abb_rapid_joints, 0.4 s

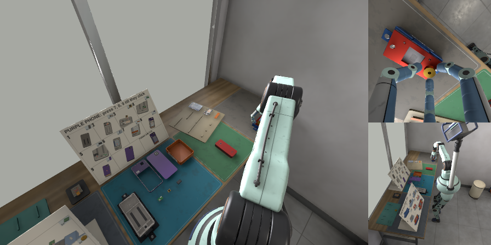R joints 70 71 47 5 60 -170, 218 -650 46, 1 0 -100, -12 99 0, 34, tips 0 -25 147, 21 13 147, -22 13 147. Torso joints 315. Base. Camera 27 155 768, 50 -47 -72, -69 -73 0
MoveAbsJ [70.4,71.3,47.2,5.4,59.8,-169.9], vmax, fine, tool0;
g_MoveTo 34.3;
Set_thumb [0.0,-25.3,146.7];
Set_index [21.4,12.6,146.6];
Set_middle [-22.0,12.7,146.6];
Set_torso [314.7];
Set_base [0.0,0.0,0.0];

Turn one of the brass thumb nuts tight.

MoveAbsJ [70.4,71.4,47.2,5.3,59.7,-164.1], vmax, fine, tool0;
g_MoveTo 18.9;
Set_thumb [0.0,-16.4,146.8];
Set_index [14.1,8.5,146.6];
Set_middle [-15.3,8.2,146.7];
Set_base [-0.2,-0.2,0.0];
